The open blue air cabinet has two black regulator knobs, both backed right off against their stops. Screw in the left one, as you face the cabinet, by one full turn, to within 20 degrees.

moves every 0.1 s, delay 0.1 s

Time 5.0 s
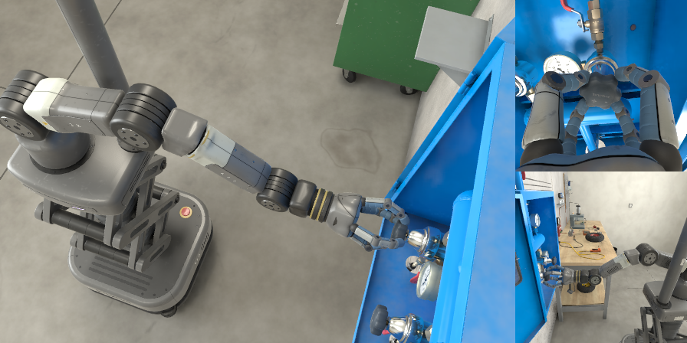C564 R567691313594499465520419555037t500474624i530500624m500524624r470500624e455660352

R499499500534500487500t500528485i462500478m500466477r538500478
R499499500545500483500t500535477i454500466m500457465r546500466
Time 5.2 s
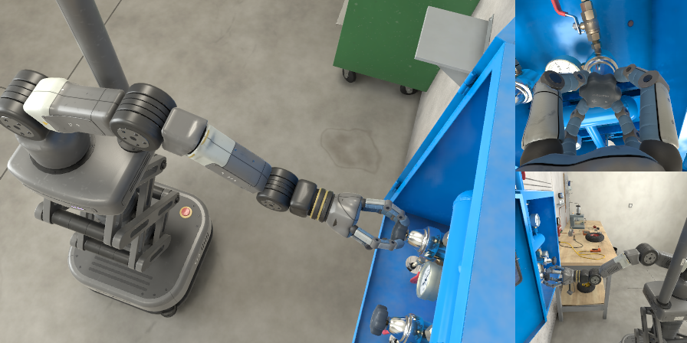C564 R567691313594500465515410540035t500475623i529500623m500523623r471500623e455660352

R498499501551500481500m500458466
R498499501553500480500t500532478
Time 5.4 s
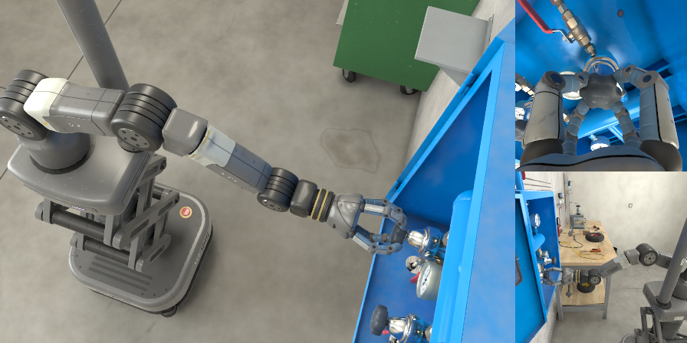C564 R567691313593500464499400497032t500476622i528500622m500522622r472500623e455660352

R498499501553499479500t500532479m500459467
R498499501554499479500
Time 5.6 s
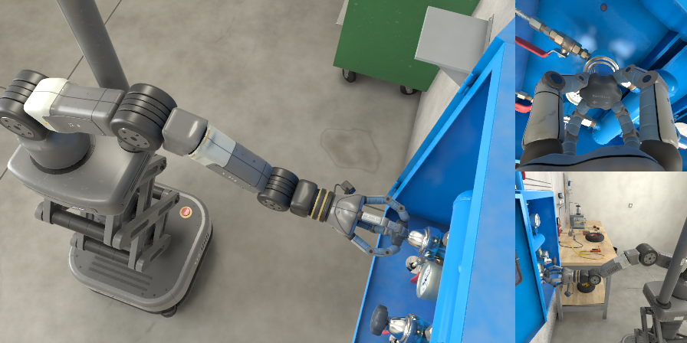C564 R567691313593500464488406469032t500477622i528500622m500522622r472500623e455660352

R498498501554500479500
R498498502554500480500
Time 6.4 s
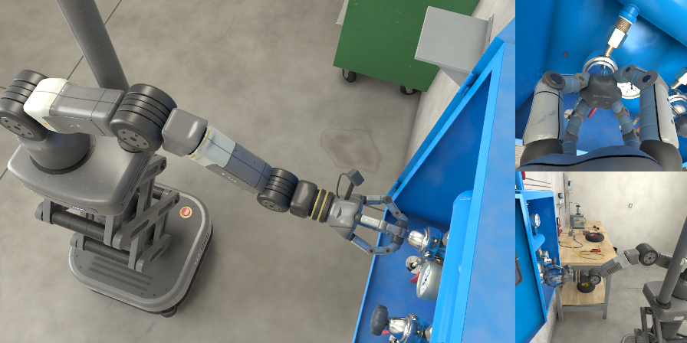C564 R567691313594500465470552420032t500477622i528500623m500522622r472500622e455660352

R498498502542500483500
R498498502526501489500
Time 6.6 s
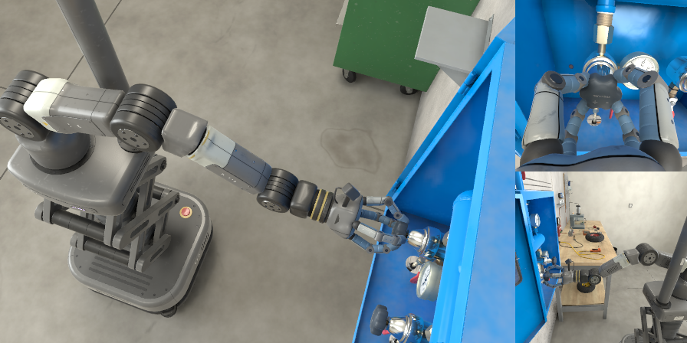C564 R567691313594501465476572435032t500477622i528500623m500522622r472500622e455660352

R498498502510501495500
hold
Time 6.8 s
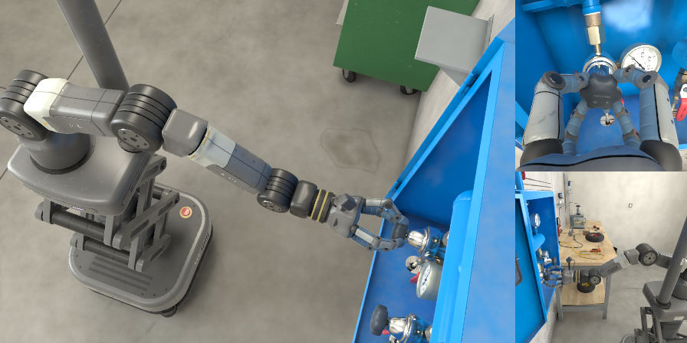C564 R567691313594500465480582447032t500477622i528500623m500522622r472500622e455660352

hold
R498498501500500500500
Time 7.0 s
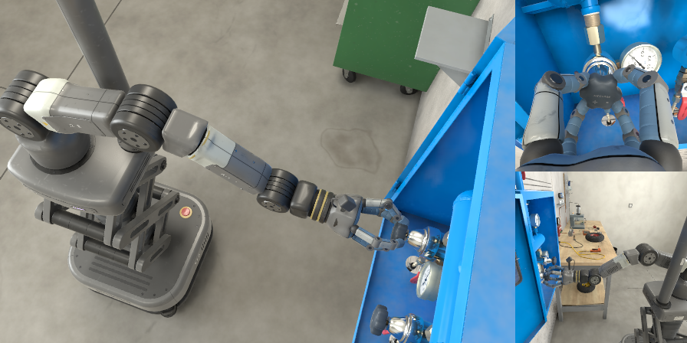C564 R567691313594500465480583447032t500477622i528500623m500522622r472500622e455660352

hold
hold
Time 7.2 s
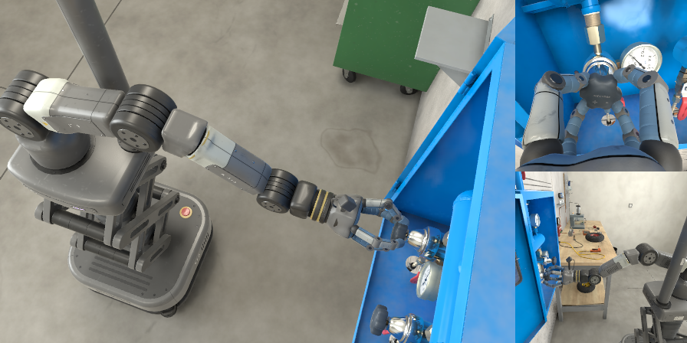C564 R567691313594501466480582447032t500477622i528500623m500522622r472500622e455660352

hold
R499498501500500500500
hold
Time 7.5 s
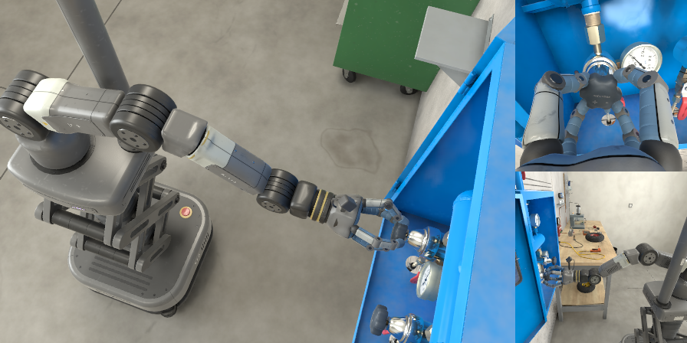C564 R567691313594501466480582447032t500477622i528500623m500522622r472500622e455660352

hold
hold
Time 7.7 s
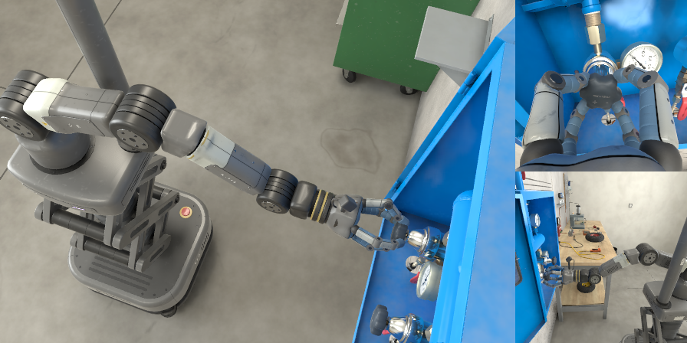C564 R567691313594501466480582447032t500477622i528500623m500522622r472500622e455660351

Rt500530481i457499469m500460468r543499470
Rt500516493i475500490m500477489r524500490
Rt500499500i500500501m500500501r500500501
Rt500498500i502500500m500502500r498500500
Rt500496500i504500500m500504500r496500500
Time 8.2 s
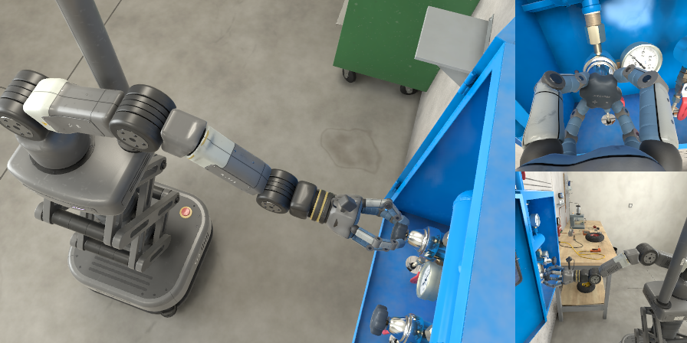C564 R567691313594501466480582447035t500475622i529500624m500524623r471500623e455660352

Rt500491500i508500499m500512499r492500499
Rt500488501i509500500m500514500r491500500
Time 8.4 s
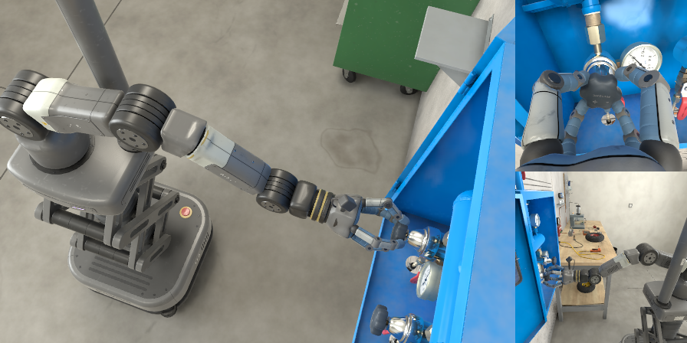C564 R567691313594501466480582447037t500474622i531500623m500525623r469500623e455660352

Rt500489501i504500500m500514500r495500500
R498499500t500496500m500506500r499500500
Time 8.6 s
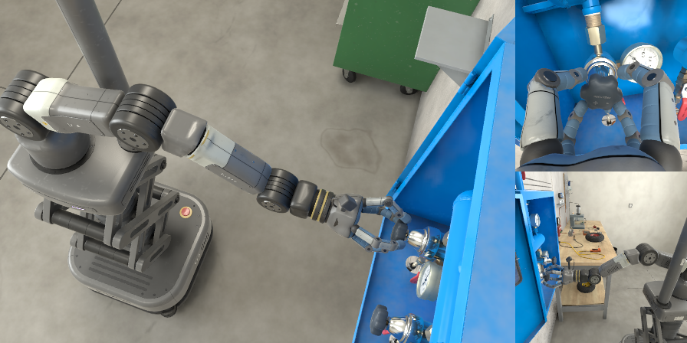C564 R568691313594501466480582447051t500468623i535500623m500532623r465500623e455660352

R498499500489501503500m500501500
R498498501471501509500t500501500m500498500
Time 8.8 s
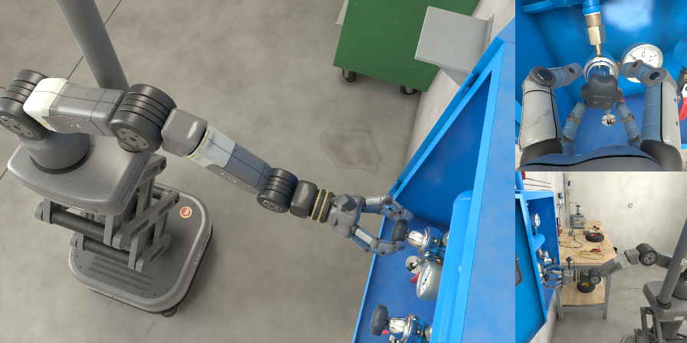C564 R567691313594501466480581446062t500463623i537500623m500538623r463500623e455660352

R499498502457501515500
R499498501450501518500
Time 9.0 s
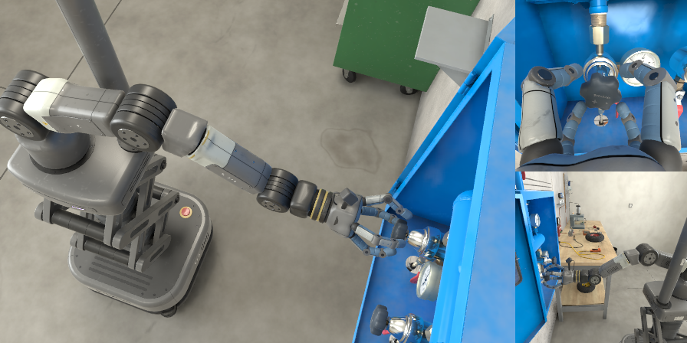C564 R567691313594500465475569432061t500463623i537500623m500538623r463500623e455660352

R498499501448501520500
R498499500447501520500
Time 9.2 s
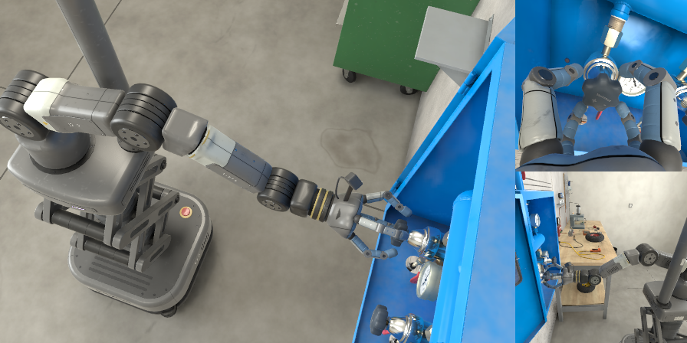C564 R567691313593499465467537413060t500463623i537500623m500537623r463500623e456660352

R499498500447500520500
R499499500447500520500
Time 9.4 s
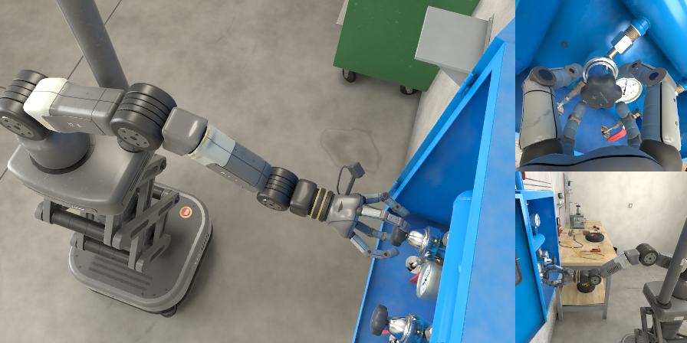C564 R567691313593500464464496407060t500463623i537500623m500537623r463500623e455660352

R499499501447500520500
R499499501447500520500
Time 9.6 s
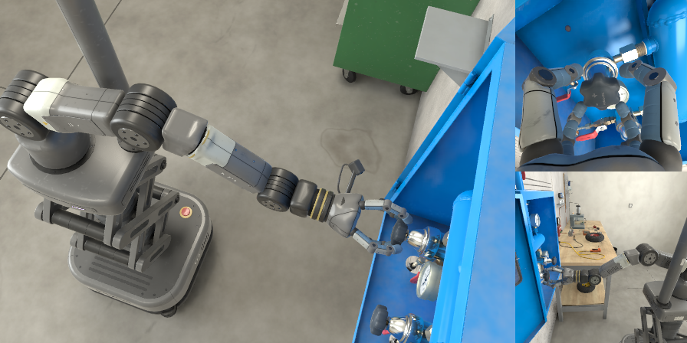C564 R567691313593500465470447421060t500463623i537500623m500537623r463500623e455660352

R499498501447501520500
R498498500447501519500
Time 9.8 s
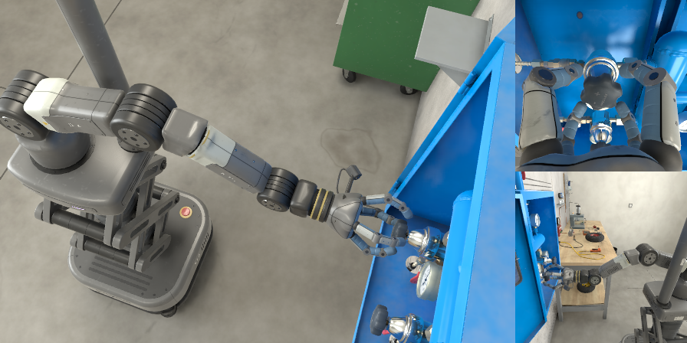C564 R567691313594500465480417448060t500463623i537500623m500537623r463500623e455660352

R498498501447500519500
R499499500447500520500
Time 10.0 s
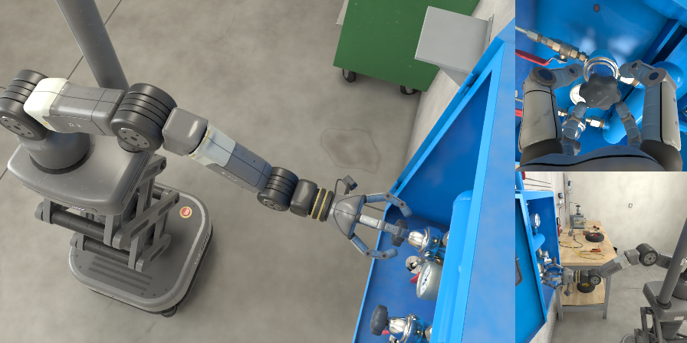C564 R567691313593499464490404475060t500463623i537500623m500537623r463500623e456660352

R499498500449501519500
R499499501452501518500
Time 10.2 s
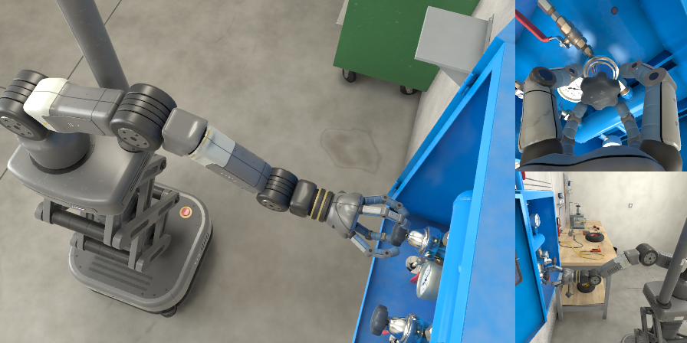C564 R567691313594499465505401514060t500463623i537500623m500537623r463500623e455660352

R499499501466500513500
R498498501485500506500
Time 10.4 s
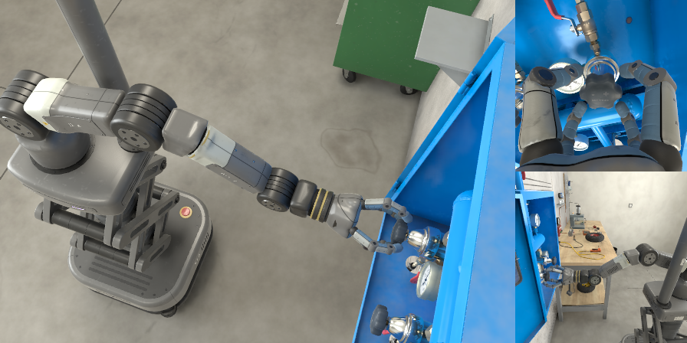C564 R567691313593499464517414547060t500463623i537500623m500537623r463500623e456660352

R498498500
hold
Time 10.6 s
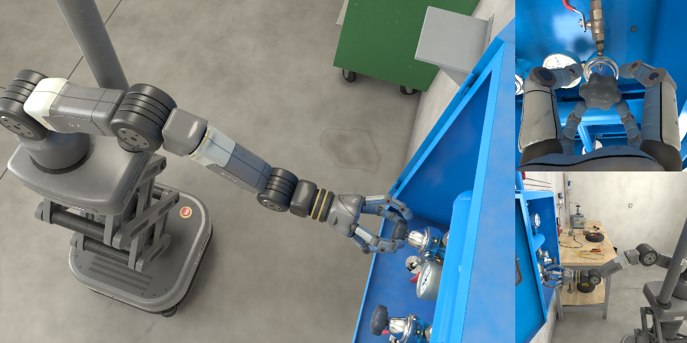C564 R567691313594500465522422558060t500463623i537500623m500537623r463500623e455660352

R499499500500500500500t500501500i499500500
Rt500505500i495500500m500496500r504500500
hold
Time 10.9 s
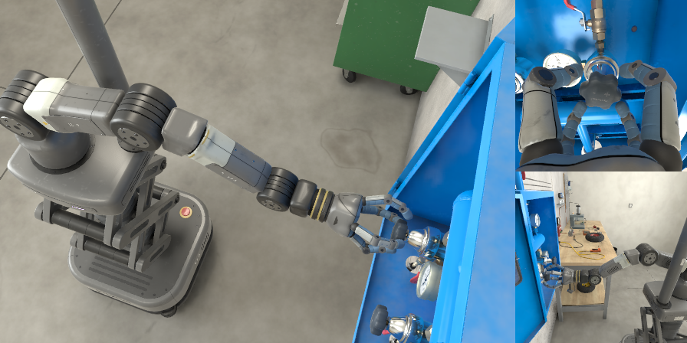C564 R567691313594500465522422558060t500464623i536500623m500537623r463500623e455660352

Rt500505500i495500500m500496500r504500500
Rt500505500i495500500m500496500r504500500
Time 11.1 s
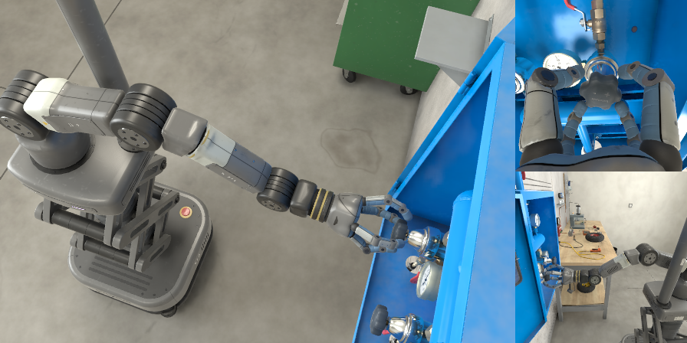C564 R567691313594500465522422558054t500467623i534500623m500534623r466500623e455660352

Rt500505500i495500500m500496500r504500500
Rt500505500i495500500m500496500r504500500
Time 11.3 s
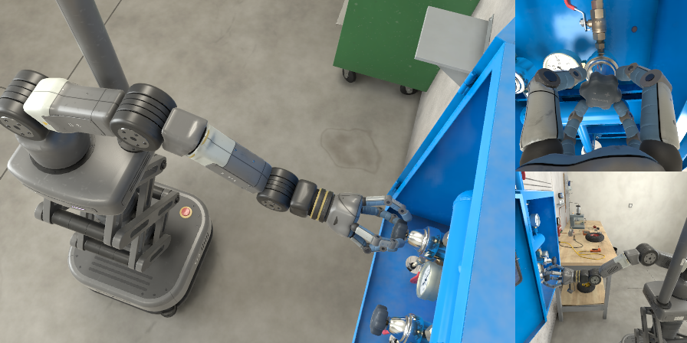C564 R567691313594500465522422558050t500469623i531500623m500533623r468500623e455660352

Rt500505500i500500499m500496500r504500500
Rt500505500i500500499m500496500r499500500
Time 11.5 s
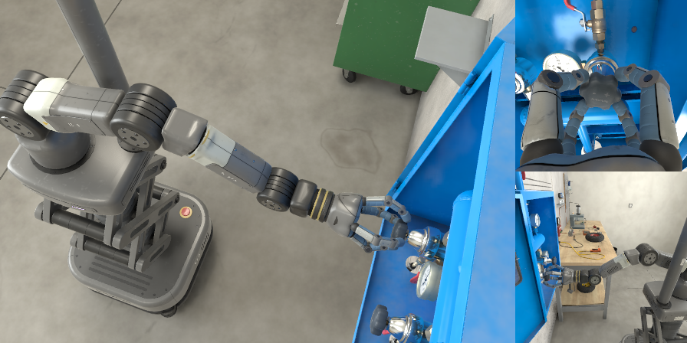C564 R567691313594500465522422558044t500473623i530500624m500530623r469500623e455660352

Rt500499500m500496500
Rt500499500m500496500
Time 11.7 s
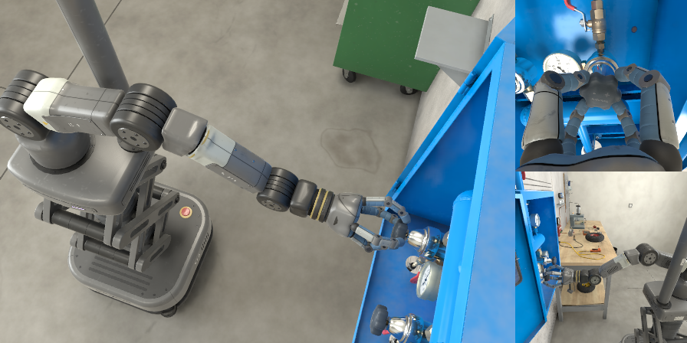C564 R567691313594500465522422558040t500474623i531500623m500528623r470500623e455660352

Ri500500501m500496500
Rm500496500
Rt500501500i499500500m500501500
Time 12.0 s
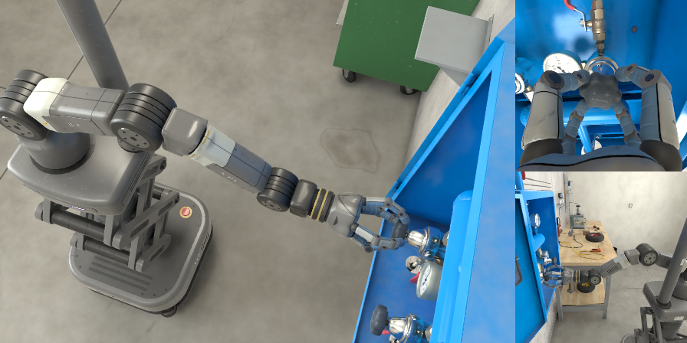C564 R567691313594500465522422558038t500473623i531500624m500525623r469500623e455660352

Rt500515494i479500492m500481492r520500493
Rt500527485i462500478m500465477r537500480
Rt500533477i455500467m500457465r544500469
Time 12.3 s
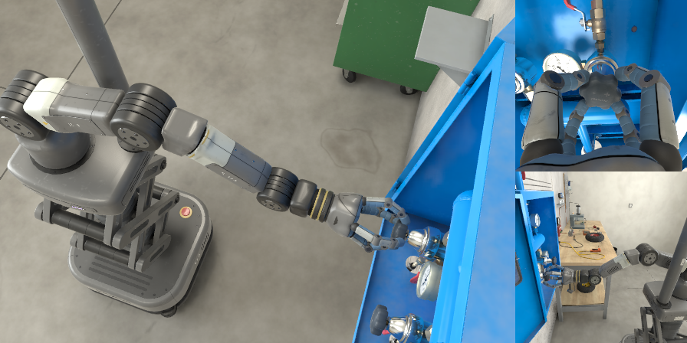C564 R567691313594500465522422558034t500475623i529500623m500523622r471500622e455660352

R498499501511500495500t500532478i457500468m500459466r542500470
R498498501529500489500t500531479i457500469m500459467
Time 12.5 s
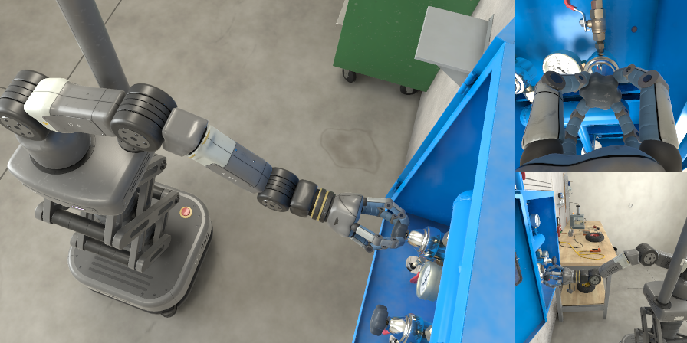C564 R568691313594500465522422558033t500476622i528500622m500522622r472500622e455660352

R498498501543500484500
R498498501551499481500t500530480i458500470
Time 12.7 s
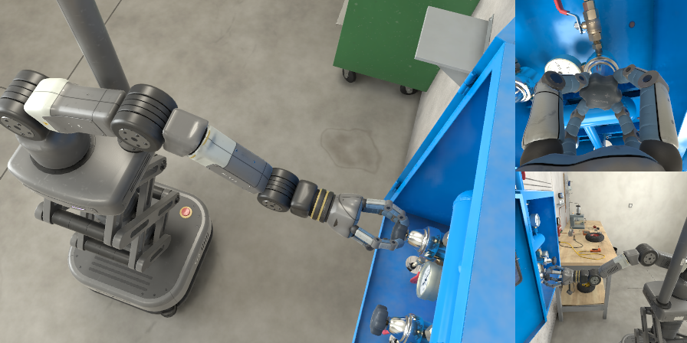C564 R568691313593500464513407535032t500477622i528500622m500522622r472500622e455660352

R498498501553499480500
R498498501553500480500
